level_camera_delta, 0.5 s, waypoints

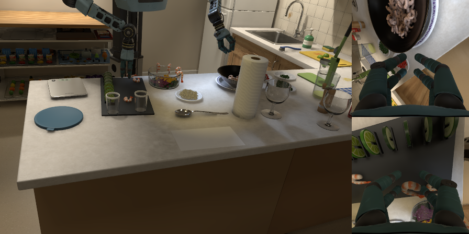R -207 581 1515, -4 100 -5, -4 4 100, 33, tips 19 -25 131, 19 24 130, -19 28 131, -19 -28 131. L 375 496 1846, 49 81 -32, -66 58 47, 15, tips 19 16 131, 19 -15 131, -19 -16 131, -19 15 131. Base. Camera 1570, 4 47 88, 100 -9 0

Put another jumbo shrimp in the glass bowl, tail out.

R571464474491603515500t500500500i500500500m500496500r500503499 L500500500t500500500i500500500m500500500r500500500 B500500500
